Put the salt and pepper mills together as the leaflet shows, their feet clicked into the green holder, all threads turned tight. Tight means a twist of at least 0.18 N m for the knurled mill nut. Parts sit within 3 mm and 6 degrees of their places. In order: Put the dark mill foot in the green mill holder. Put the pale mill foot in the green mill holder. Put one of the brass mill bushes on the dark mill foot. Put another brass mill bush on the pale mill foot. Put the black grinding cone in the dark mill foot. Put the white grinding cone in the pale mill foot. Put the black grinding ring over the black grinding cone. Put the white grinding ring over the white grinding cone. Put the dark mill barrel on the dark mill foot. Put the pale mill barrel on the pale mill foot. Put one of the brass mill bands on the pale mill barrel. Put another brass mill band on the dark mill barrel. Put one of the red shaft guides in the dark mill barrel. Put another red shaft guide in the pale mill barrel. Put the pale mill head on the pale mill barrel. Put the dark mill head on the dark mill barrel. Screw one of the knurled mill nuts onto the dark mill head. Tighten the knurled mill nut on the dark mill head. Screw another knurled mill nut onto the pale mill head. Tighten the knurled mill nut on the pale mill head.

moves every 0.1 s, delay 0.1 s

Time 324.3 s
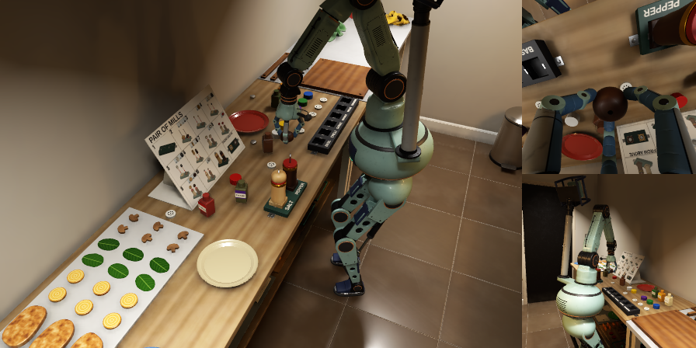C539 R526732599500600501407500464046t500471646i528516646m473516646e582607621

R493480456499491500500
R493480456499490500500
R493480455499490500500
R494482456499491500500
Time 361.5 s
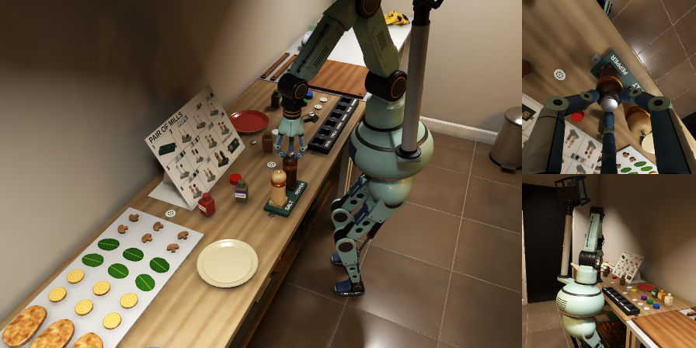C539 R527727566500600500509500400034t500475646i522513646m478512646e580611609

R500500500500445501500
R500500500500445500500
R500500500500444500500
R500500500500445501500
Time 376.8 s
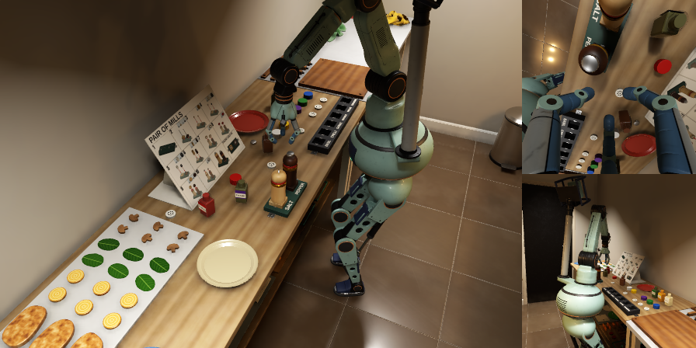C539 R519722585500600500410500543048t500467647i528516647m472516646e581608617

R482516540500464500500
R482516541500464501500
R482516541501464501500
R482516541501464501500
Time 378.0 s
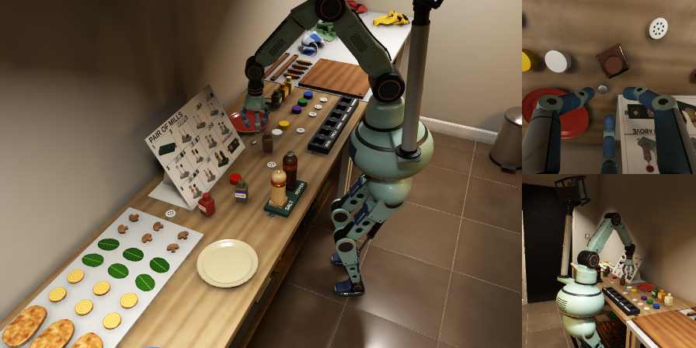C539 R495745637501600500420500441049t500468647i528516647m472516646e557623633

R495522511
R499512503
R500503500
hold
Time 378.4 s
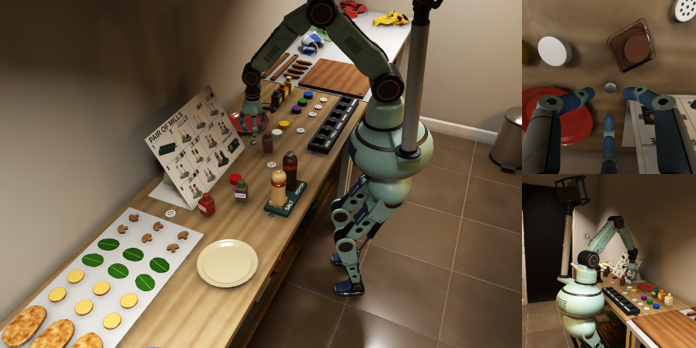C539 R494751640500600500420500441049t500468647i528516647m472516646e554626635

R500500500
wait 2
R500510498t500505500i495498500m504498500
R499520497
R499525498t500505500i495497500m504498500
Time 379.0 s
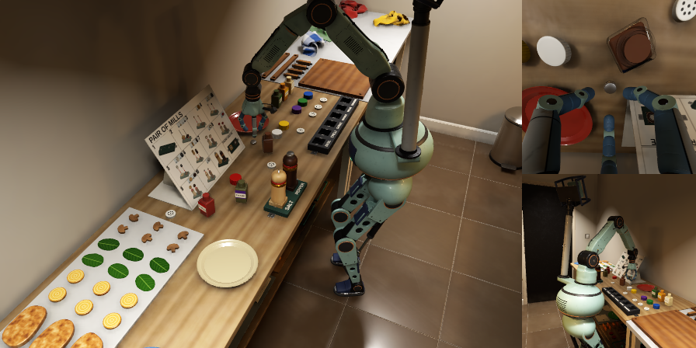C539 R494754640500600500420500441045t500470647i526515647m473516646e551628634

R500525500t500505500i495497500m504498500
R500521500t500505500i495497500m504498500
R500514500t500505500i495497500m504497500
R500508500t500505500i495497500m504497500
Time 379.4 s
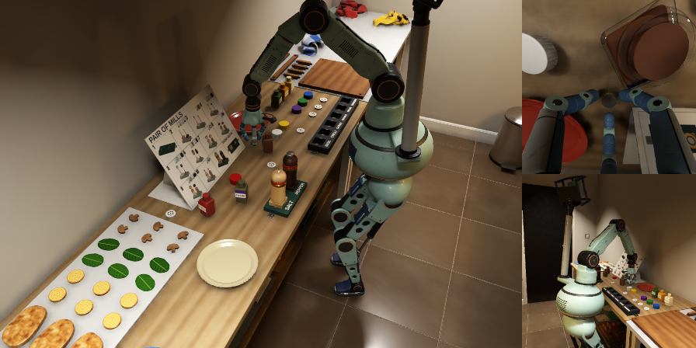C539 R494764639500600500420500441033t500476647i520512647m478513646e547634635

Rt500505500i495497500m504497500
Rt500505500i495497500m504498500
Rt500505500i495497500m504498500
Rt500501499i498499499m501500499
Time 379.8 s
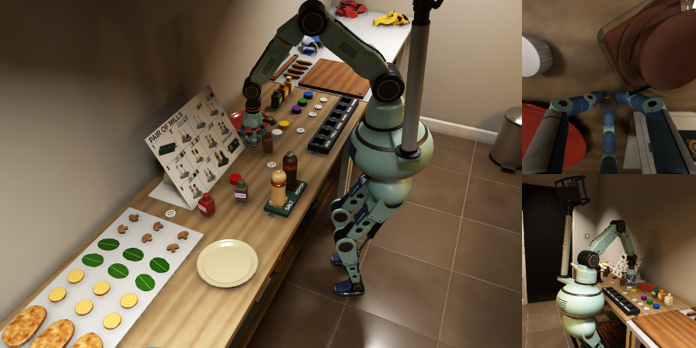C539 R494765639500600500419500441024t500481647i517509647m482511647e547634635

Rt500505497i493496496m506496497
Rt500509495i488493493m511493494
R500499501t500511495i485491492m514492493
R500489500i487492493
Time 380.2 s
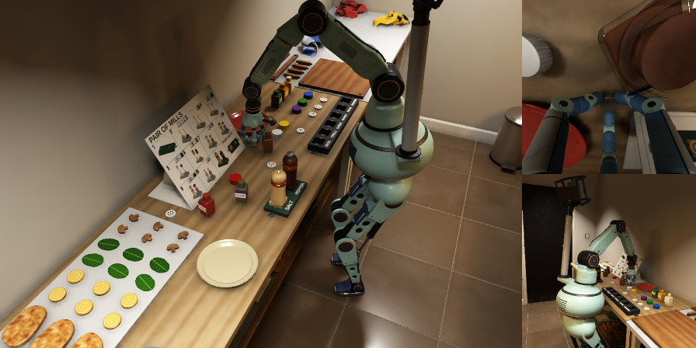C539 R494765639500600500420500441021t500482646i515509646m483510646e547634635

R500477499
R500467498m512493494
R500461495499498500500
R500462487499489500500
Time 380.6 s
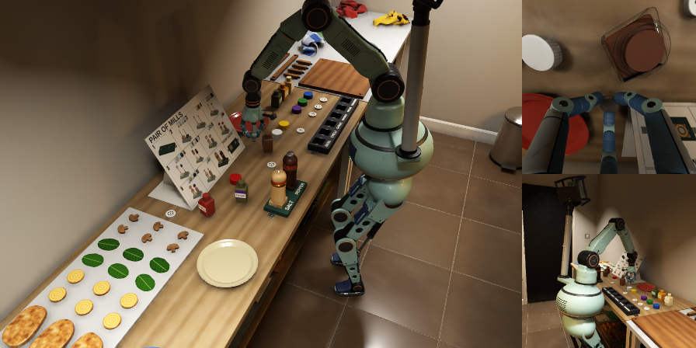C539 R494754639500600500420500440020t500482646i514509646m483510646e553626634

R501465478500479500500
R501473469501470500500
R500481463500464500500
R500487459500461500500
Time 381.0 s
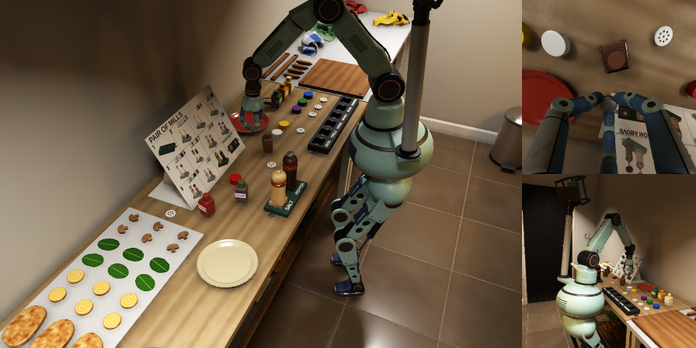C539 R494740628500600500446500416020t500482646i514509646m483510646e560620628

R502489459500461500500
R504490459500462500500
R504490459499462500500
R505490460499462500500t500511495i488491493m512492494
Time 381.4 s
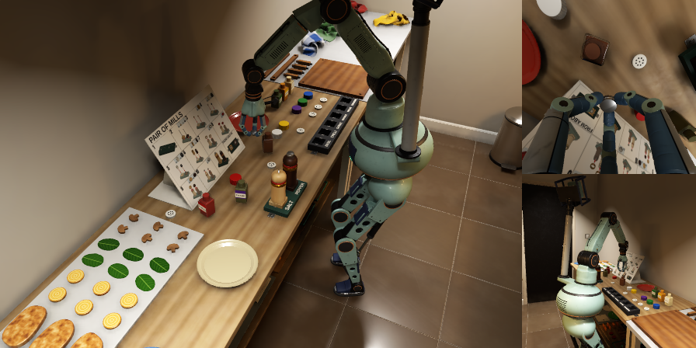C539 R495735610500600500502500400020t500482646i514509646m483510646e563619621

R506490459500461500500
R508490459500461500500
R509490460500462500500
R510489461500462500500
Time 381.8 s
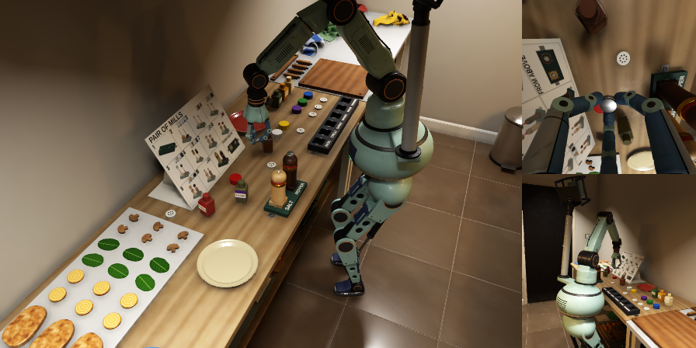C539 R498731592500600500558500419020t500482646i515509646m483510646e565618614

R511489460499462500500
R512490460499461500500
R513490462500462500500
R514490462500462500500
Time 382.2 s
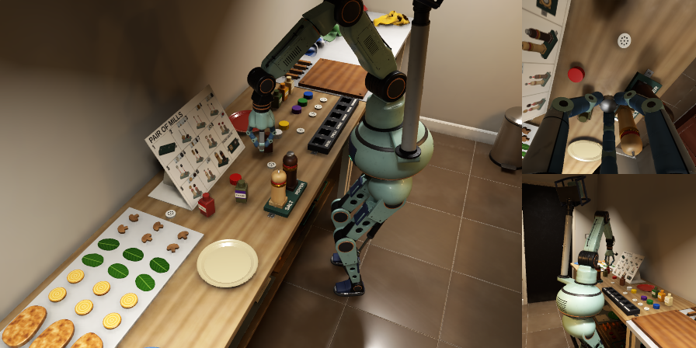C539 R504726574500600500594500465020t500482646i515509646m483510646e569617608

R515490462500462500500
R516490462499463500500i489491494
R517490462499466500500
R518492463500476500500
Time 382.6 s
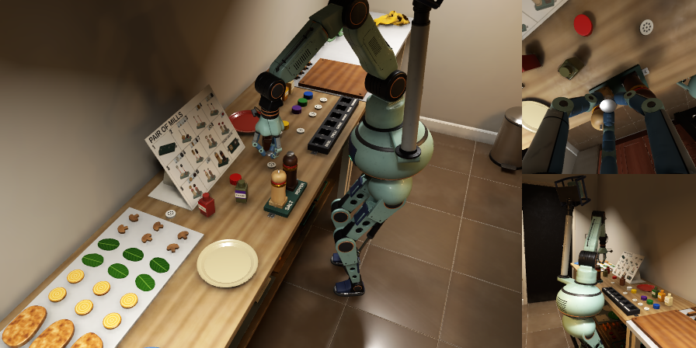C539 R510722557499600500598501522020t500482646i515508646m483510646e572617602

R517494464500486500500
R513500473499494499500
R509505482
R504505492500500500500
